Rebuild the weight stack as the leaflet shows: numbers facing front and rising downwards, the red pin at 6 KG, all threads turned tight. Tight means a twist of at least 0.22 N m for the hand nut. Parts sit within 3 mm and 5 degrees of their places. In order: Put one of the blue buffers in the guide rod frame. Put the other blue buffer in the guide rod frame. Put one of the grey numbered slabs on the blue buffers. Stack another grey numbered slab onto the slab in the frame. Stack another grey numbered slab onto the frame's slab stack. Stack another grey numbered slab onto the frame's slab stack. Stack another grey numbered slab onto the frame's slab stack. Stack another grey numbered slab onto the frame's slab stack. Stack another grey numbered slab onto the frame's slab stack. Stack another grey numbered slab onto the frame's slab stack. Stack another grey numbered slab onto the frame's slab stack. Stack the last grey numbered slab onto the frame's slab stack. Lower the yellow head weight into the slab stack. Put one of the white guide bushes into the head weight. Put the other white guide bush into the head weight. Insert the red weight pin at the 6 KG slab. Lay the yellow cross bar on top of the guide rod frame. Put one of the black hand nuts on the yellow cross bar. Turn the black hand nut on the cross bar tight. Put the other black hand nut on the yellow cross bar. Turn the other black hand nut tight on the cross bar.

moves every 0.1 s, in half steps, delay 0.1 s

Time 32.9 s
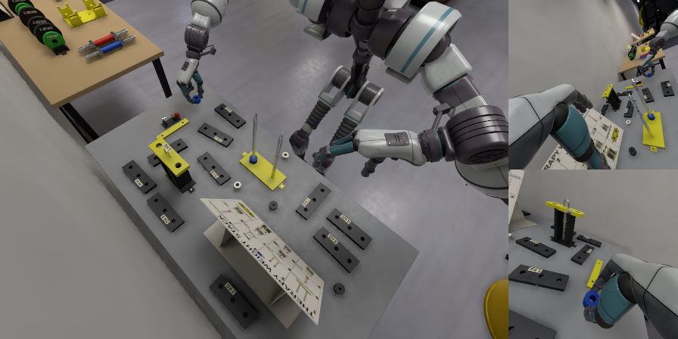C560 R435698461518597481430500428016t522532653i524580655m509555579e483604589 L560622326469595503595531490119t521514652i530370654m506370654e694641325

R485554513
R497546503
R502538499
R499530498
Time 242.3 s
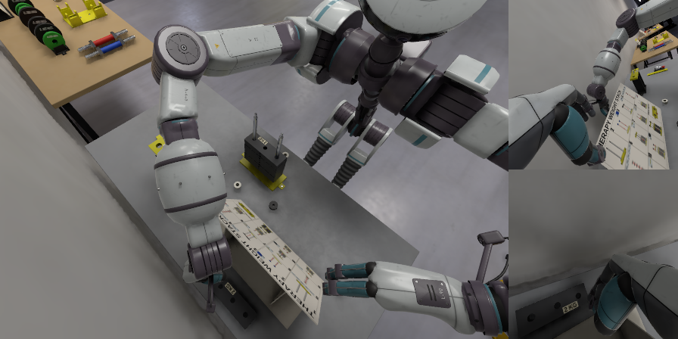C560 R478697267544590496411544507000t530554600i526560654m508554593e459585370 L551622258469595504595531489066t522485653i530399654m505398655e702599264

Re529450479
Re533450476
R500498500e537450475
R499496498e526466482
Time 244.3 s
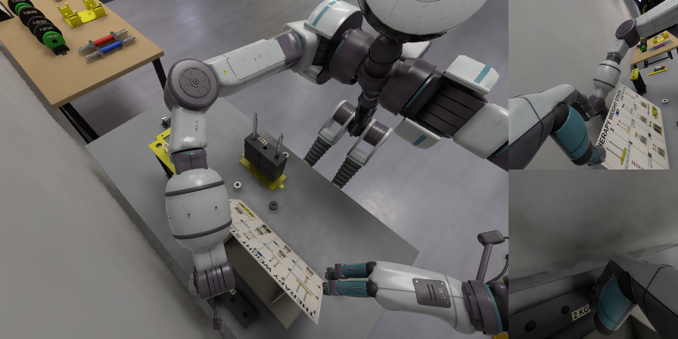C560 R479713263544590506410543507000t530554600i526559653m508554593e464597360 L551621258469595504594531489066t522485653i530399654m505398655e702599264

Ri499502500
R497502503
R483502519e478518525
R465502537i499503501e463522546
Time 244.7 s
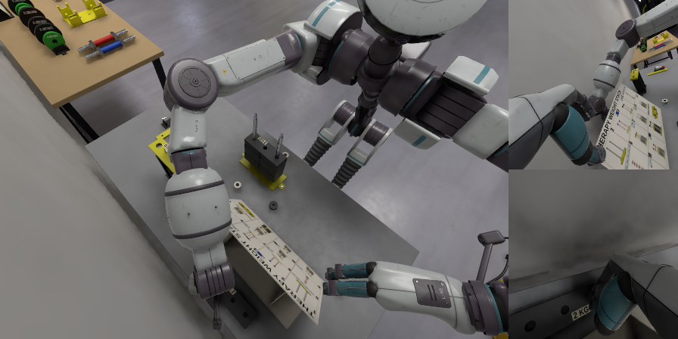C560 R479713263544590505410543507000t530554600i526558653m508554593e464597360 L551621258469595504594531489066t522485653i530399654m505398655e702599264

R450504551e462508550
R447506556e466498549
R447506556i498508503e467494553
R449506554e470494550
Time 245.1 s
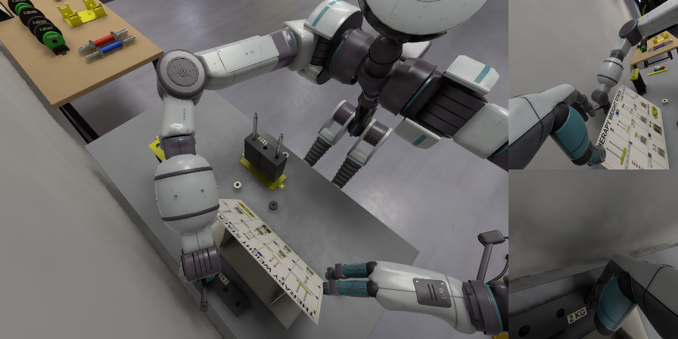C560 R470712273544590505410544507000t530554600i527554652m508554593e456599370 L551621258469595504594531489066t522485653i530399654m505398655e702599264

R446506553e472494549
R449504554e474492549
R449504554i498509503e476492548
R449504554i498510503
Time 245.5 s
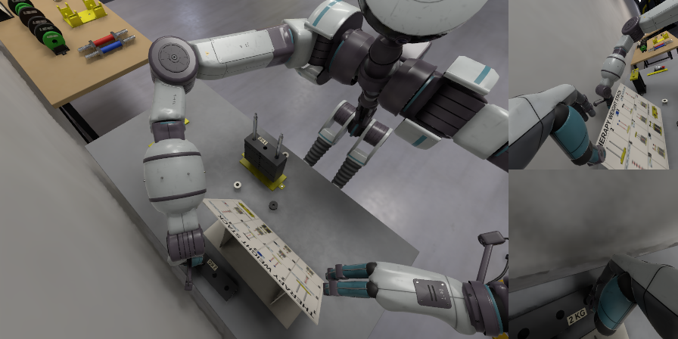C560 R459712284544590505410544507000t530554600i527554652m508554593e450597381 L551622258469595504594531489066t522485653i530399654m505398655e702599264

R447506554i498510503
R447506554502500499500i498510504
R449504554i497512505
R449504554e477516560
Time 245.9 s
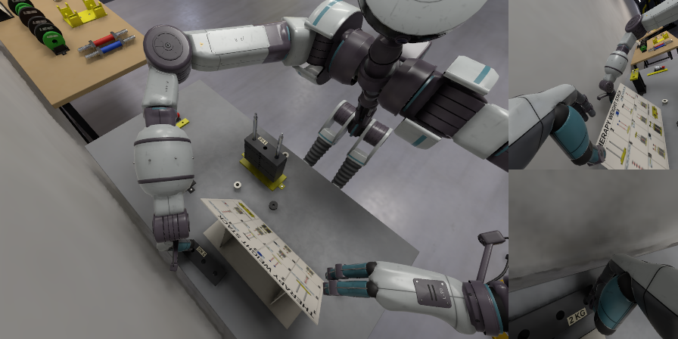C560 R448712294544590505410544507000t530555600i527555652m508554593e446597391 L551621258469595504594531489066t522485653i530399654m505398655e702599264

R449506554e478522562
R447510556i497513503e482514555
R447510556i497514504e486504547
R447510556i497515504e488500547
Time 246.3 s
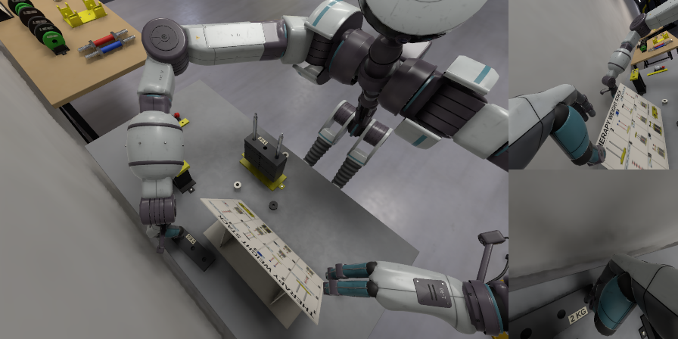C560 R438712305544590505410544507000t530554600i526557653m508554593e441600404 L551621258469595504594531489066t522485653i530399654m505398655e702599264

R449510556i497515504
R449510556
R447510556i497516504
R447510556i497514504e493502541
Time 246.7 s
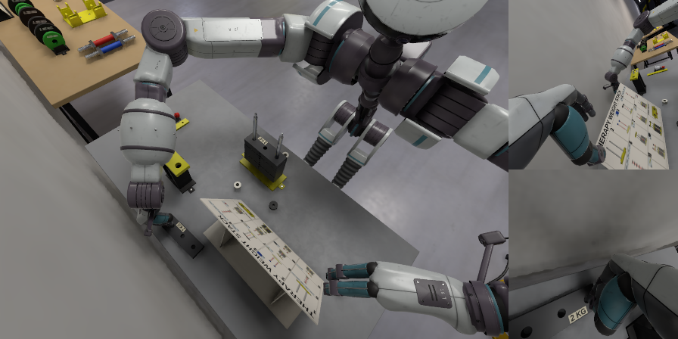C560 R427712316544590505410544507000t530555600i526557653m508554593e439599414 L551622258469595504594531489066t522485653i530399654m505398655e702599264

R447510556i497515504e494500539
R449512554i497516504
R449512554e494524552
R447510556i497517504e494528554
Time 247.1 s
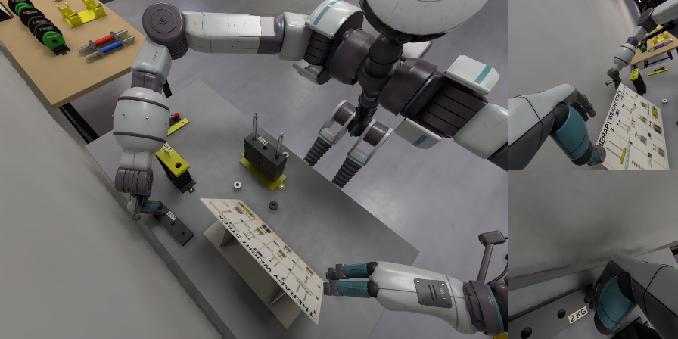C560 R417712326544590505410544507000t530555600i526558653m508554593e438600423 L551621258469595504594531489066t522485653i530399654m505398655e702599264

R446510559i496519504
R447510556i496521505
R449510556i497514504
R449512556i498510504
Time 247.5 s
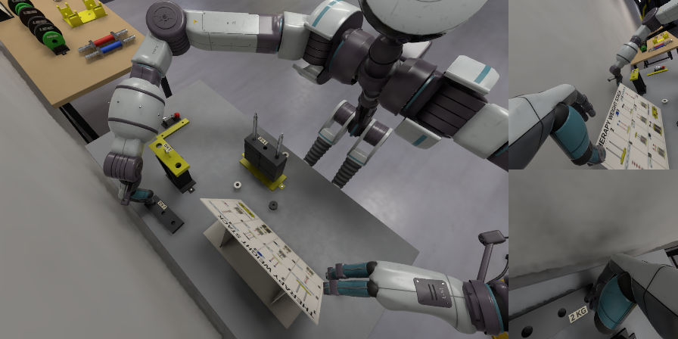C560 R406712337544590505410544507000t530555600i526561652m508554593e437603434 L551621258469595504594531489066t522485653i530399654m505398655e702599264

R447512556i498508503e500502531
R449512556i498508503
R447508556i498508503
R449508556i498506503
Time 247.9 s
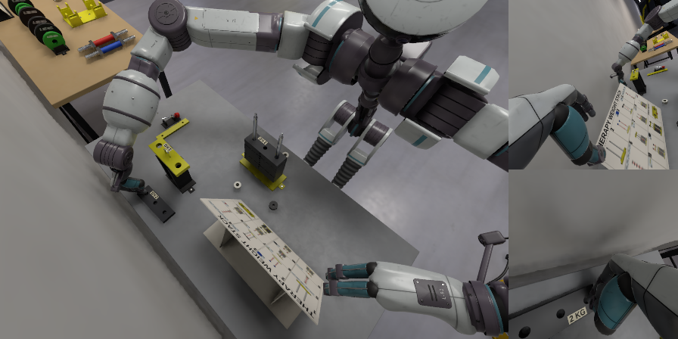C560 R395712348544590505410544507000t530555600i527556652m508554593e437604441 L551622258469595504594531489066t522485653i530399654m505398655e702599264

R449508554e501506525
R449508554i499505502e502500522
R449508554i498509502
R447508556i498510502
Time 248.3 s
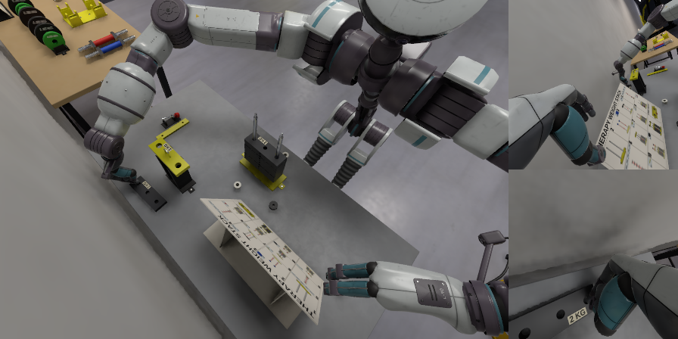C560 R385712358544590505410544507000t530554600i527555652m508554593e437605447 L551621258469595504594531489066t522485653i530399654m505398655e702599264

R447508556i498510502
R447510556i498509502
R447510556i498509502e502504514
R449510556i498510502
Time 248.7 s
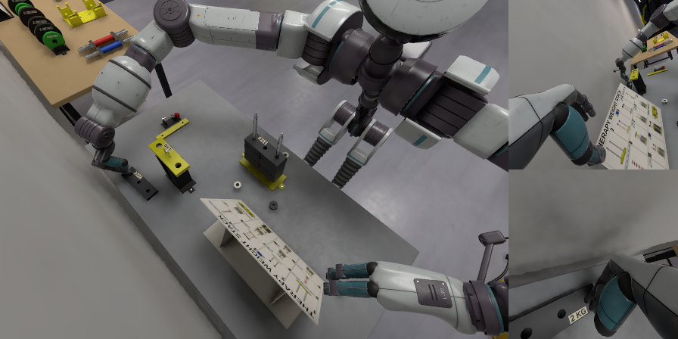C560 R374712369544590505410544507000t530553600i526556652m508554593e438607451 L551621258469595504594531489066t522485653i530399654m505398655e702599264

R449510554
R449510554i498510503
R454510550
R462506544i498512503
